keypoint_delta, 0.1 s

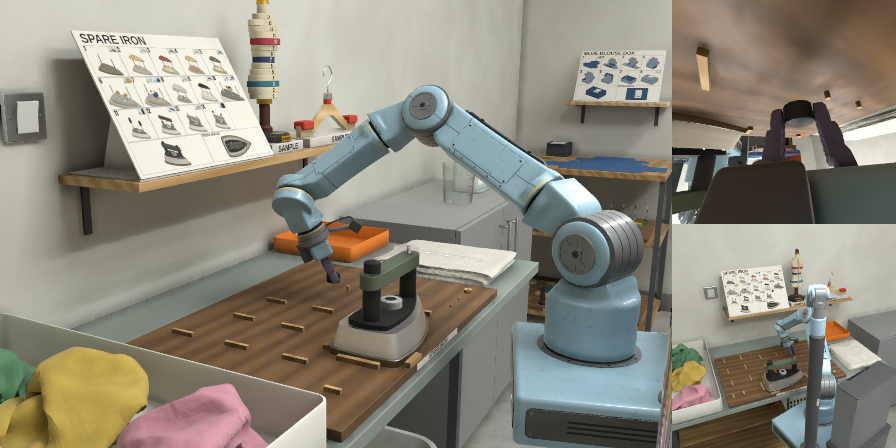R -5 441 1456, 42 91 7, -19 2 98, 30. Base. Camera 513, 0 22 98, 100 0 0

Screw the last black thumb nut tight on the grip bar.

R533468457494500529505499471 B500500500
